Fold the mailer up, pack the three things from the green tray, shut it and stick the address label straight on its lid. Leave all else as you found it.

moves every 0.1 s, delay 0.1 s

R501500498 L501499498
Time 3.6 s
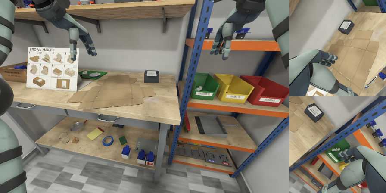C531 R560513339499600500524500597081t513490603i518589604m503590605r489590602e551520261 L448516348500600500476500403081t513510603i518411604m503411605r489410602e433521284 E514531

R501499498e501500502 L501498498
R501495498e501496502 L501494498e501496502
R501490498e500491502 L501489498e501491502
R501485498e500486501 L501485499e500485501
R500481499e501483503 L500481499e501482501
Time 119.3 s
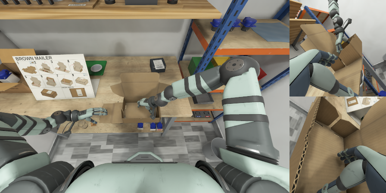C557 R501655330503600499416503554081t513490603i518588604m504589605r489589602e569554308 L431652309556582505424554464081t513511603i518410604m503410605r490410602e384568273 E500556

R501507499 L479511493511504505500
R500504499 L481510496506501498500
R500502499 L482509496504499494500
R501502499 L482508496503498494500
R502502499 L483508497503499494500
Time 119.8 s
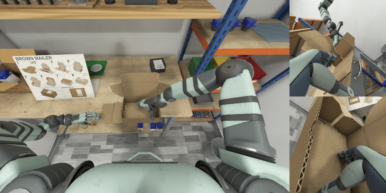C557 R501658330503600499416503553081t513490603i518588604m503588605r489589602e568557309 L420658307556582516422558477081t513511603i518410604m503410605r490410602e381575268 E500556

R502503499 L485507498502499495500
R502503499499500500500 L489507499502499496500
R502504499 L492507499502499496500
L495506500501499497500e502527489
R502505499 L494506500501499497500e504526487
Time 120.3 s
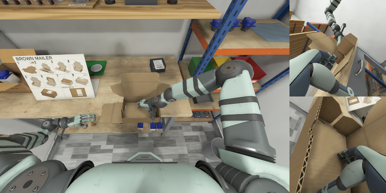C556 R500659331502600499416502553081t513490603i518588604m504588605r489589602e569558309 L413662307562576520428565478081t513511603i518410604m503410605r490410602e380592260 E500556

L493507500501499497500
R502506498 L494508500501499497500
Rm499502501 L493508499501499497500
R502508498 L495515499501498497500e512529491
R503510498 L501524502e517531498
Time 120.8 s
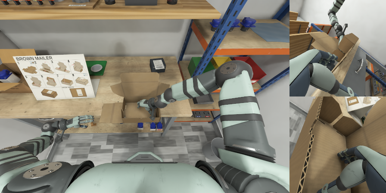C556 R500659331501600500416501554081t513490603i518588604m503587604r489589602e569559310 L408667307566572522432570478081t513511603i518410604m503410605r490410602e383606253 E500556

R503511498 L505523504e516524504
R503512499m500503502 L504516504
Rm500504502 L502509502
L501503501
Rm499506502
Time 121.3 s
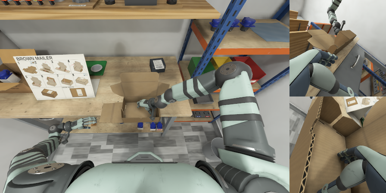C556 R499659332499600501416499554081t513490603i518588604m504586604r489589602e569560311 L409676308567571523433571477081t513511603i518410604m503410605r490410602e390617254 E500556

hold
Rm499507502
hold
Rm499508501
L500500502
Rm499509501
hold
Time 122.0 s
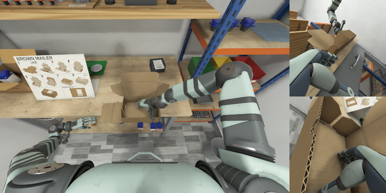C556 R500659332499600502416498554081t513490603i518588604m503587606r489589602e569560311 L410676309567571523433571477081t513511603i518410604m503410605r490410602e390617255 E500556

Rm499509500
Rm499510500
Rm499510499 L502500502
L507500502
L513500502
Rm499510499 L521499502e495489507
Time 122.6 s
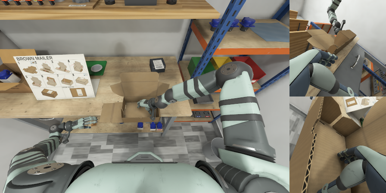C556 R500659332499600502416498554081t513490603i518588604m503587606r489589602e569560311 L411675309567571523433571477081t513511603i518410604m503410605r490410602e390617255 E500556

L524495501500501499500e491481510
Rm499510499 L519487501500501498500e487476509
L514481500500501497500e486473506
L510477500501501497500e486472502
Rm499510500 L511475501501501496500e488476500
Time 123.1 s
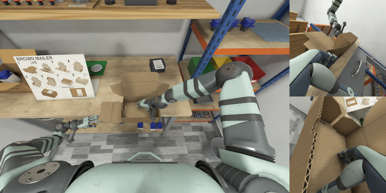C556 R500659332499600501416498554081t513490603i518588604m504588605r489589602e569560311 L421670309569569523435572478081t513511603i518410604m503410605r490410602e384607259 E500556

Rm499511500 L513476503501502495500m501499500
L515478504501503494500
L517479504502503493500
L516481504502502494500
L512487504501502496500
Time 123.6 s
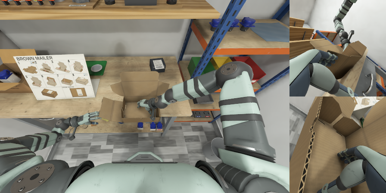C556 R500659332499600502416498554081t513490603i518588604m503588605r489589602e569560311 L429657311576561522441579483081t513511603i518410604m504411605r490410602e381597260 E500556

L507492503
L503497502500500499500
Rm499512499
hold
hold
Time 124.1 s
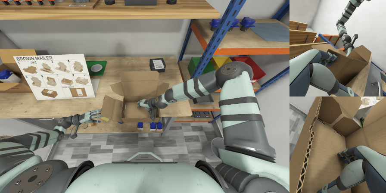C556 R500659332499600502416498554081t513490603i518588604m504588605r489589602e569560311 L433653311579558522444582485081t513511603i518412605m504410605r490410602e380596261 E500556

Li499498499
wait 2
Li500498499m499500500
hold
Li501498499
Rm498512499 L499501502
L500501502t500499500i501500500m500501500r500501500
L507496504500500498500t500496501i500503500m500504500r500505500
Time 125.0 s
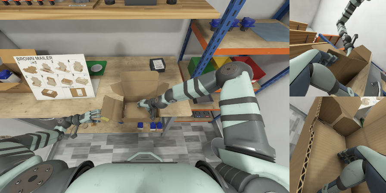C556 R500659332499600501416498554081t513490603i518588604m503588605r489589602e569560311 L433653312579558522444582485081t513511603i518414605m503411605r490410602e380596261 E500556

L516489509501501495500t500493501i500506500m500508500r500508500
Rm499513499 L522486512502501493500t500491501i500507499m500509500r500510500
L523486513502500493500t500489501i500506499m500510500r500510500
L524487514501500494500t500489500i500506499m500510500r500511500
L524488514501500495500t500489500i500507500m500511500r500511500
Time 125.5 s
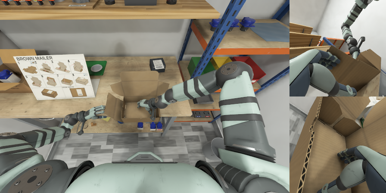C556 R500659332499600501416498554081t513490603i518588604m503590605r489589602e569560311 L443646317584549523453587487062t513499605i518426606m503423606r490423602e382597264 E500556

Ri500501499m499505499 L524490513t500490500i500504500m500505500r500506500
Rt500504501i500499500m500491501 L524491511t500496500i500505500m500505500r500504500
Rt500510502i500496501m501486502 L523493509500502502500t500497500m500504500r500504500
Rt500513503i500495502m501485503 L521496507499504504500m500502500
Ri500495502 L519498506499505505500t500493499i500504499m500503499
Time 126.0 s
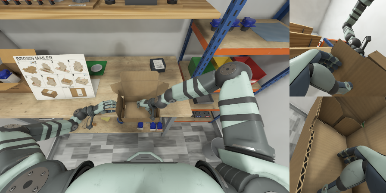C556 R500659332500600501416499554081t513491604i518588604m502598603r489589602e569560310 L455641322586546522455589489043t513489605i518434605m503433606r490432602e384595270 E500556

L518499505499505506500t500491499i500505499m500503499
Rt500509502i500495501m501489502 L515500505498505508500t499500500i500499500m500501500
Rt500505501i500498500m501491502 L512501505498505509500i500496501m500499500e502488508
Rt500502500i500499500m501493502 L511501506499504510500t500504500
Rt501500500i500500501 L510500506499504511500t500502500i500495501
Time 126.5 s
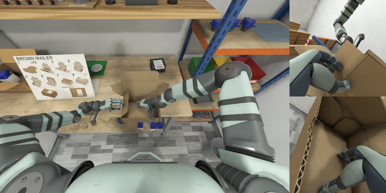C556 R500659332500600501416500554080t512496605i518585605m503592603r489589602e569560310 L463642325580559511442581492037t512486604i518437605m503435605r490434602e386589276 E500556

Rt501499500i500501500m501495502 L509500506498505512500i500495501
Rt501498500 L508500505499505512500
Rm500496502 L509501503499505513500i500497500
Rt500498499 L510503500499504515500
Ri500502499 L509506500499503516500i499500500m500499501
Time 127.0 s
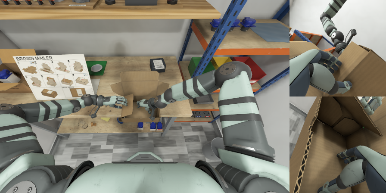C556 R500659332500600501416499554081t512495605i518585605m503592603r489589602e569560310 L467642327565576503425566496040t512487604i518432606m503436604r490434602e388578281 E500556

Rt500497499 L507509501499501517500i500502500
L506511502499500516500
L506512503500500515500i500502500m500499501
L505513503501500513500
L504513502501500512500t500498500
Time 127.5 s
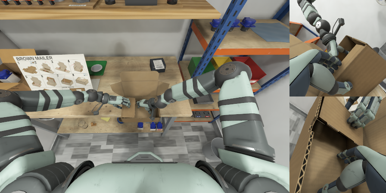C556 R499659332500600501416499554081t512493604i517585605m503592603r489589602e569560310 L468647328541591502409541498042t513488604i518434606m503434605r490434602e393567287 E500556

L504513501502499511500t500497500
L504513501502499510500
L503512500502499511500m500501500
L501511499502499513500t500496500i500502500r500502500
L498510499502499514500t500493499i500505499m500503499r500505500
